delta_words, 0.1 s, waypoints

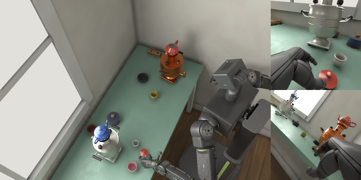R 429 1680 1102, -55 83 -7, -84 -54 9, 19, tips 13 17 104, 13 62 105, 5 36 63, -9 34 55, -18 33 50. L -92 1696 563, -15 69 70, 98 0 21, 26, tips 13 -12 104, 12 -67 106, 5 -36 62, -8 -33 56, -18 -32 50. Base. Camera 1748, -8 84 54, 100 9 0

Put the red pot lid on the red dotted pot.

R left 1 tipaway 0 close 1t500500500i500500500m500500500r500500499l500500500 L left 3 down 13 away 24 close 10t500493500i500508500m500499500r500500499l500500500 B500500500
